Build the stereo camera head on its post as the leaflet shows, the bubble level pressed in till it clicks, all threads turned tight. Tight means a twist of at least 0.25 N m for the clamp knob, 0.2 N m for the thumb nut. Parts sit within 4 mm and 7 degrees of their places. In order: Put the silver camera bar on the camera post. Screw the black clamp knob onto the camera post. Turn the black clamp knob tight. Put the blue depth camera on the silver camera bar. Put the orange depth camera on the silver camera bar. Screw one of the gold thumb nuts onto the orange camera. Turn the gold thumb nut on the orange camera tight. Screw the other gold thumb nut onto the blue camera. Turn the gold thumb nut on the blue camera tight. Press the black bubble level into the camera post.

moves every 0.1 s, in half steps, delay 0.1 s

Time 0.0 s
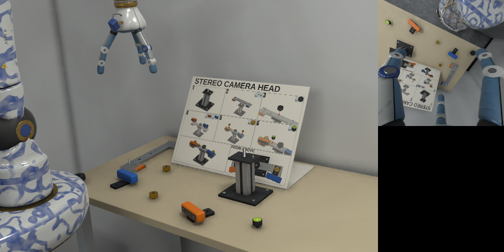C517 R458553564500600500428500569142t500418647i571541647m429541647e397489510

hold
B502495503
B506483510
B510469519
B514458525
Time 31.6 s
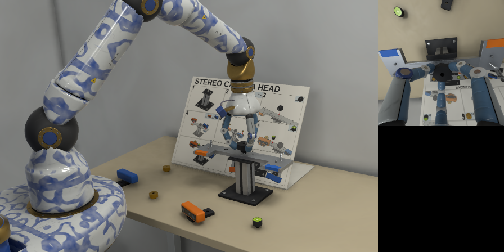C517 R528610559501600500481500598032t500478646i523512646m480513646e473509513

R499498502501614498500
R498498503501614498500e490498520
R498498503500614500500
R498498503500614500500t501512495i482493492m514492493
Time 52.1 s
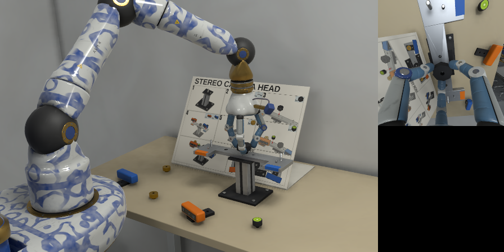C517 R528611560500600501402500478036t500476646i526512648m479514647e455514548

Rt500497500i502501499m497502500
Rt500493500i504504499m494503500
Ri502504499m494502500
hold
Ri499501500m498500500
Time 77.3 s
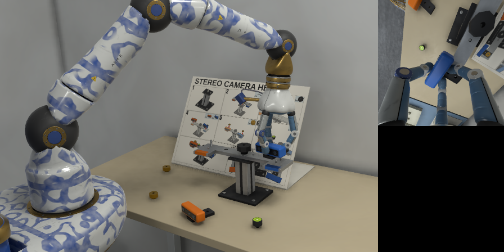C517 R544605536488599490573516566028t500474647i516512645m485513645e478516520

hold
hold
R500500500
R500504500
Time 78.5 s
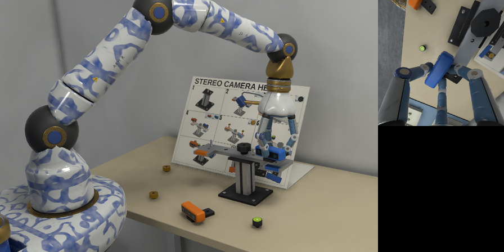C517 R544607536488599489573517566028t500474647i516512645m485513645e479517521

R500508500
R500508500
R500510500
R500510500
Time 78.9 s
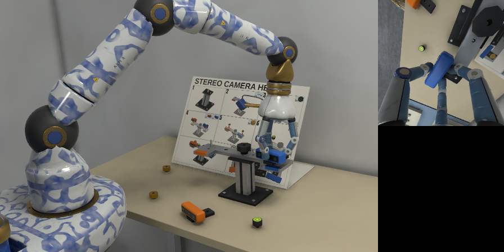C517 R544609536487599489573517566028t500474647i516512645m485513645e479517521

R500508500
R500504500
R500502500
hold
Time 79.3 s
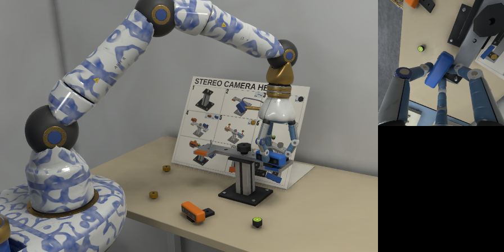C517 R544611536487599489573517566028t500474647i516512645m485513645e480518521

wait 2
Rt500504498i502498500m498498500
Rt500498499i508502501m492501501
Rt500493500i512504502m488504502
Rt500493500i512504502m488504502
Ri508503501m492503501
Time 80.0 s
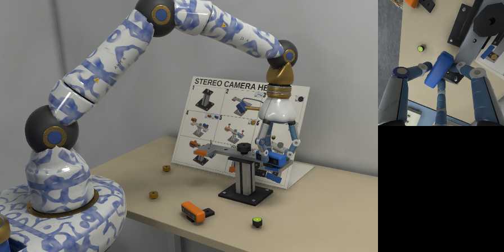C517 R544611536487599489573517566042t500470647i524515646m476515646e480518521

Ri503501500
Rm499500500
hold
Rt500501500
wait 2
R497470501
R487444499501502498500
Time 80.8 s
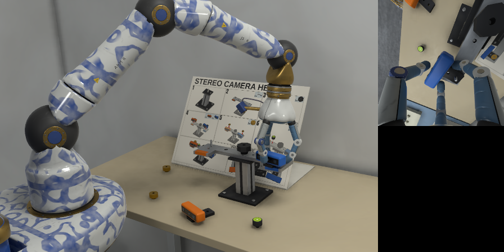C517 R544611536487599489573517566050t500467647i529516647m471517647e480518521

R449446494503506495500
R408470488504510493500
R387500487507512493500
R383526486507512493500
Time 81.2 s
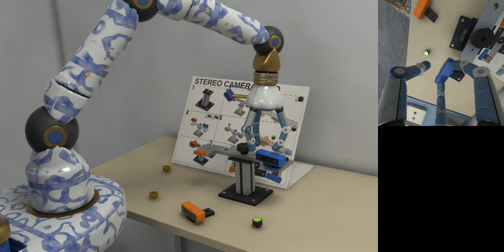C517 R534602535491599491576513564050t500467647i529516647m471517647e468507518

R384546487506512494500
R389558488506510494500
R401570488506510494500
R411580490506510494500
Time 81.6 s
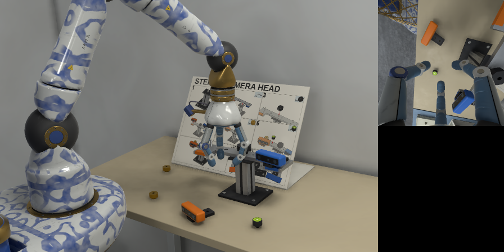C517 R510610532496600497582505557050t500467647i529516647m471517647e452496513

R431582493505506496500
R454580494504504498500t500497500i502501500m498501500
R478564498i502502500
R491544499t500497500
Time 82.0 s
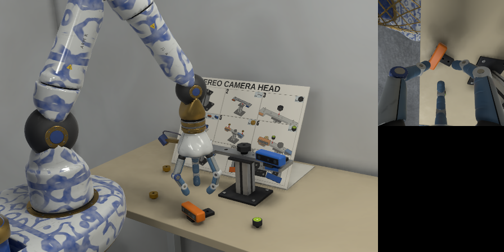C517 R495628530500600500585500553051t500467647i529517647m471517647e453497514

R497522501m499501500
R500508500
hold
hold
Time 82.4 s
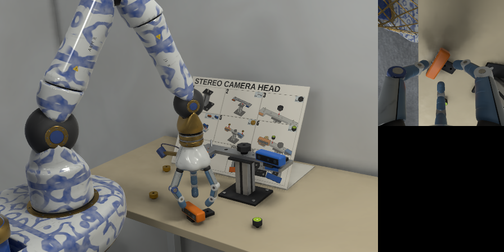C517 R493634530500600500585500553056t500464647i531518647m469518647e457499516

hold
R501502498
R499506497
R499510497
R500510500
R500510500
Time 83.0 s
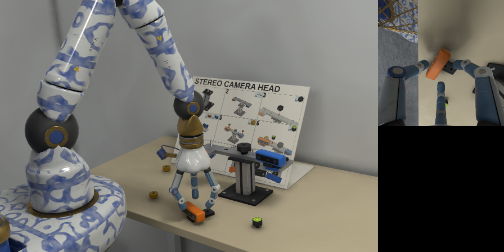C517 R493635529500600501585500553056t500464647i531518647m469518647e459500516

R500510500
R500510500
R500510500
R500510500
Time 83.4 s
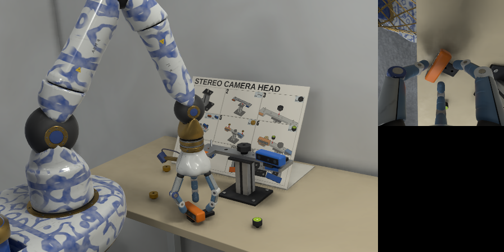C517 R493638530500600501585500553056t500464647i531518647m469518647e460501517

R500510500
R500508500
R500508500
hold
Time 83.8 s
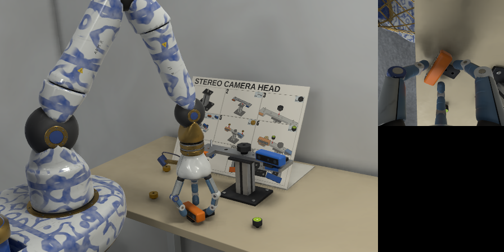C517 R493640530500600501585500553056t500464647i531518647m469518647e462503518

R500502500
hold
hold
Rt500506500i495497500m505497500
hold
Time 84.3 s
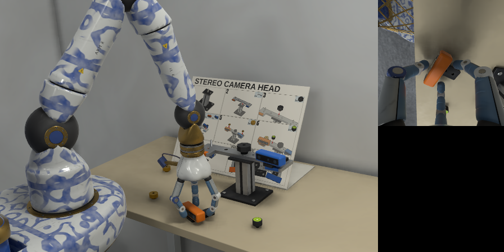C517 R493640530500600501585500553056t500464647i531518647m469518647e463503518

Rt500506500i495497500
Rt500506500i495497500m505497500
Rt500506500i495497500m505497500
Rt500506500i495497500m505497500
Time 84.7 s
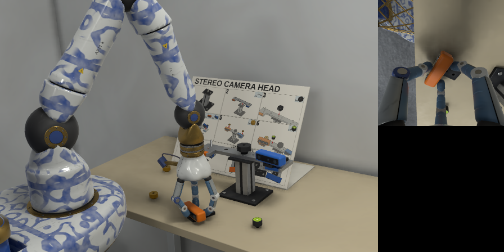C517 R493640530500600501585500553042t500471647i525515647m474515647e463503518

Rt500501500i495497500m505497500
Ri495496499m500500499
Ri494496499
Rt500504499i498498499m503498499
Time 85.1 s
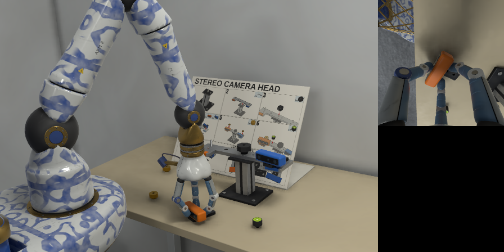C517 R493640530500600501585500553035t500473647i520512647m478513647e463503518

Rt500508497i495496497m508495498
Rt500509497i494495497m509494498
Rm506495498
Rm503495498
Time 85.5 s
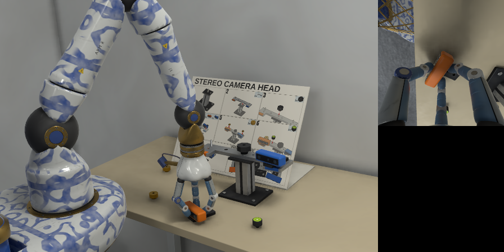C517 R493640530500600501585500553030t500474647i518512646m483512646e463503518

hold
Ri497494497
hold
R500492500
R498480499i498494498m502494498
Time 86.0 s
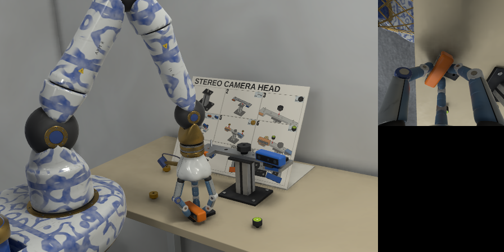C517 R493640530500600501585500553029t500474647i517512646m482512646e463503518

R494462494
R489446488
R490430493500498500500
R496416509499494502500
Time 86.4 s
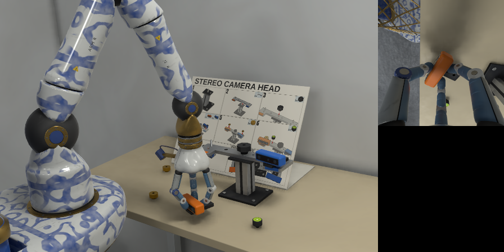C517 R492633528500600501585500553029t500474647i517511646m482511646e456498515

R507410533499488502500i499494499m501495499
R520412558499482502500
R527422577499474502500
R532434587499470502500
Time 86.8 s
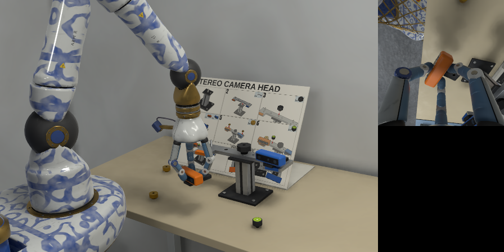C517 R493615534500600500580500560030t500474647i518511646m482511646e443493511

R533444597499466502500
R530454601499462502500
R526466596500462500500
R521480585500466500500
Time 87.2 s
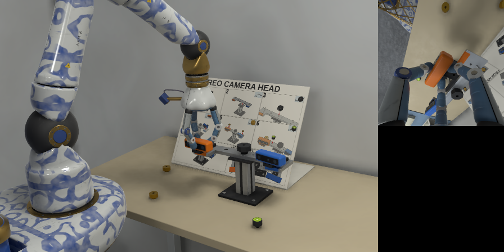C517 R499602554499600499563502578030t500474647i518511646m482511646e445494516

R515498565500474500500
R509516537503484499500
R503520514
hold
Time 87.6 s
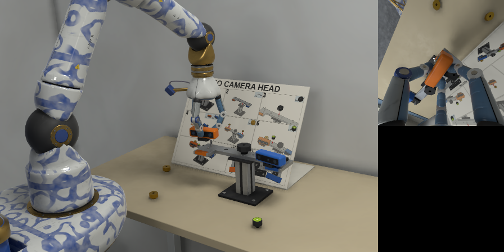C517 R503601568499600498546502589030t500474647i518511646m482511646e451498522

R500500500500500500500
hold
hold
R500502500
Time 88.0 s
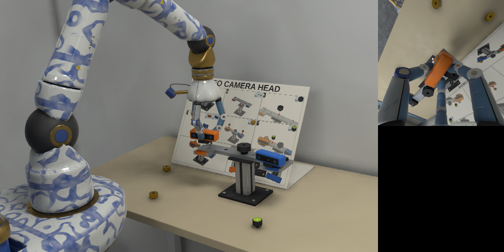C517 R503603569498600498546502589030t500474647i518511646m482511646e451498523

R499506497499502497500
R498510496
R498508496
R499506497
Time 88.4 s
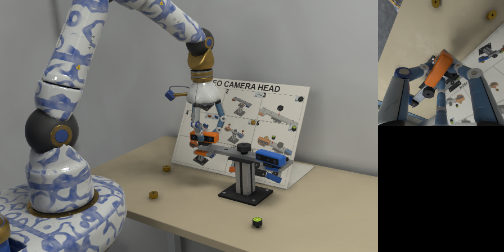C517 R502604568500600498547502588030t500474647i518511646m482511646e451498523

R500504500
R500504500
R500506500
R500508500
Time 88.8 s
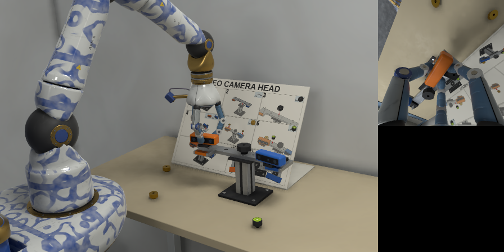C517 R502606568500600498547502588030t500474647i518511646m482511646e451499523

R500508500
R500508500
R500508500
R500508500
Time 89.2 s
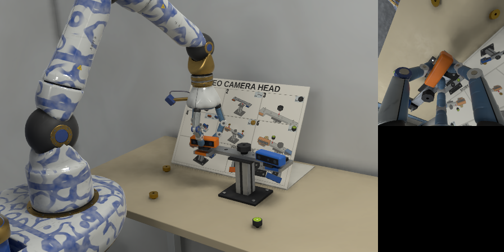C517 R502607568500600498547502588030t500474647i518511646m482511646e452499524

R500508500
R501508498
R500508500
R500506500
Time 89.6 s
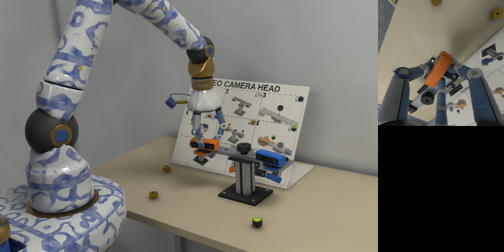C517 R502609568500600498547502588030t500474647i518511646m482511646e453500525

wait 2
Rt500505498i499497499m500496499
Rt500501500i500499500m500499500
Rt500499500i501500500m499500500
Rt500499500i502501500m498501500
Rt500498500i503501500m497501500
Rt500498500i503501500m497501500
Rt500494499i508504500m492504500
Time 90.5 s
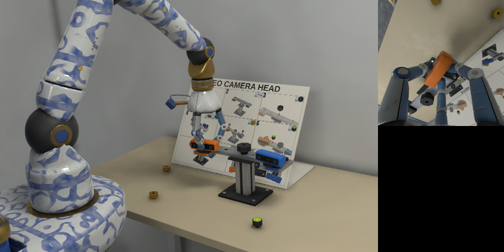C517 R502610568500600498547502588034t500471648i519512646m481513646e453500525

Rt500496499i508504500m492503500
Rm494503501
Rm497501501
hold
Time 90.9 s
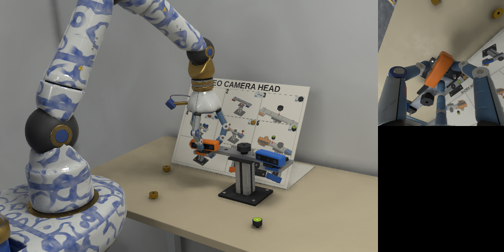C517 R502610568500600498547502588047t500467647i526516646m474516646e453500525

Rm499500500
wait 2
R498474499
R494450506
R475450531500498500500
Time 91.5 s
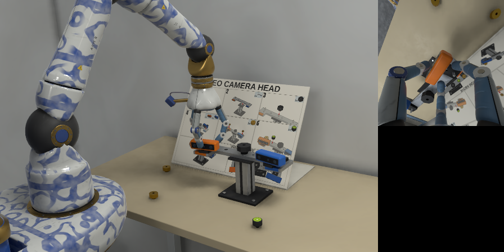C517 R502606568500600498547502588050t500467647i528517646m472516647e452499524

R454466563500496500500
R441496581500494500500
R436522585502494501500
R436540585502494501500
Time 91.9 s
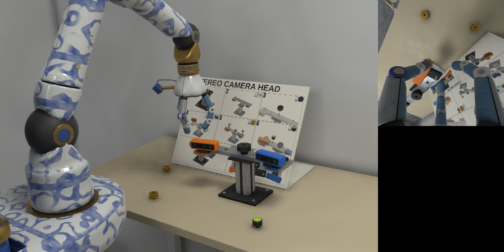C517 R494601579500600498544501590050t500467647i528517646m471516647e448498526

R440550582502494501500
R443560577502494501500
R447570571503494499500
R454578563503494499500
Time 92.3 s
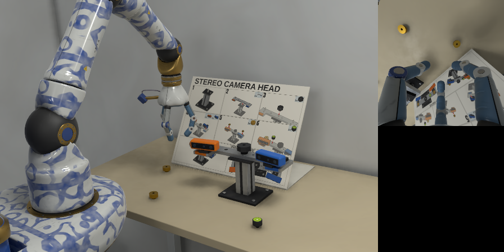C517 R479614598499600498540502592050t500467647i528517646m471516647e448504538

R460582555
R471582538503498499500
R483574522503498499500t500503500i499499501m502499500
R493558510t500505500i497498501m504498500
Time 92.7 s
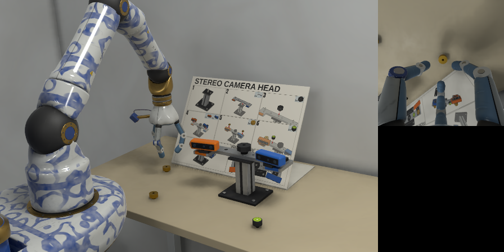C517 R471631608500600499538501593050t500467647i528517646m472516647e450513550

R498540503
R500520500t500502499i497498499m503498499
Rt500506498i492495497m507496497
Rt500501500i497498499m502499500
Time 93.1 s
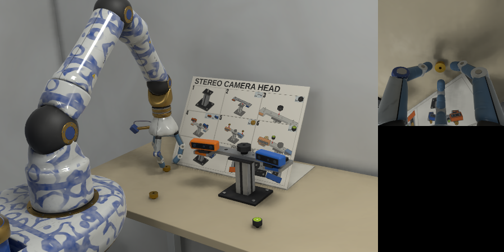C517 R470638609499600500537501593041t500472646i525514646m476514646e451518555

Rt500503500i495497499m504498499
Rt500498501i503502501m497502501
R499504497t500498501i503502501m497501501
R498508496
R499508497502500501500
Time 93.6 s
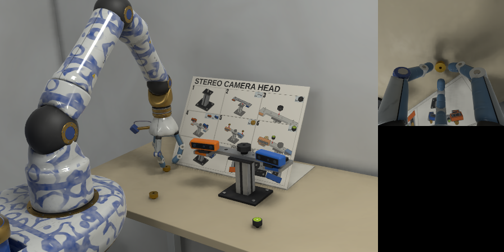C517 R470639609500600500537500593037t500473646i523513646m477513646e451518555

R500508500
R500508500
R500508500
R501508498
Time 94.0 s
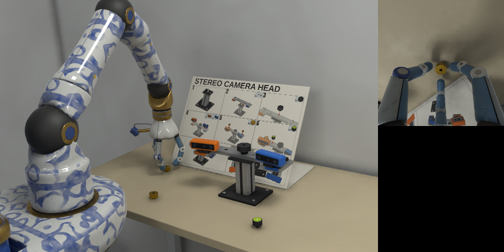C517 R470640609499600501537500593039t500472647i524514646m476514646e452519555

R501510498
R500510500
R500508500
R500504500
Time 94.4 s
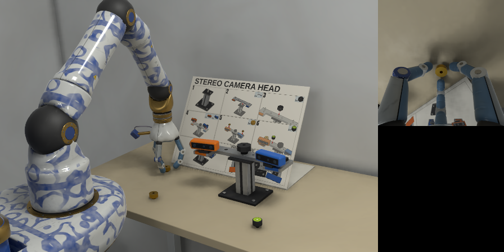C517 R470643609499600501537500593039t500472647i524514646m476514646e452520556

hold
hold
Rt500503500i498499500m502499500
Rt500505500i497498500m504498500
Rt500505500i496498500
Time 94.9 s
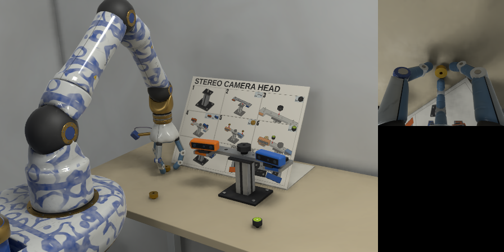C517 R470643609499600501537500593037t500474647i523514646m477513646e452520556

Rt500505500i496498500m504498500
Rt500505500i496498500m504498500
Rt500505500i496498500m504498500
Rt500505500i496498500m504498500
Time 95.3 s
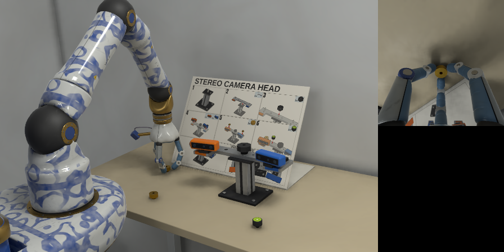C517 R470643609499600501537500593027t500480647i519511646m481511646e452520556

Rt500501500i496497500m504498500
Rt500501499i500499500m501500500
Rt500505498i496497498m504498498
Rt500509496i492495495m508495495
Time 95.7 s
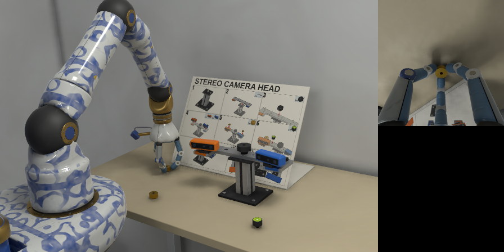C517 R470643609499600501537500593023t500482647i518510647m483510647e452520556

Rt500510496i489493494m511494494
Rm510494495
Rt500506497i493496497m506496497
hold
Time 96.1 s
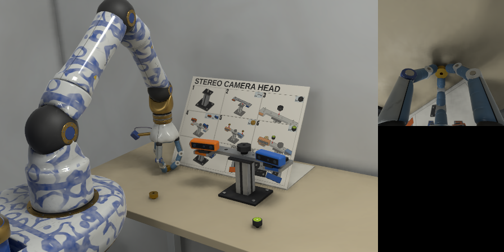C517 R470643609499600501537500593020t500483646i516510646m484509646e452520556

hold
R500484500
R500468500
R503450495500496500500
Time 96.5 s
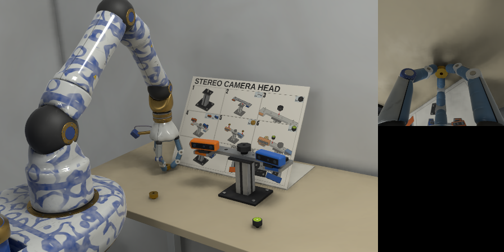C517 R470641609499600501537500593021t500483646i516510646m484509646e452519556

R509436489499492502500
R521422478499484502500
R535414468498474499500t500507497i491494496m508495496
R549414453498462499500t500508496i490494495m509494495
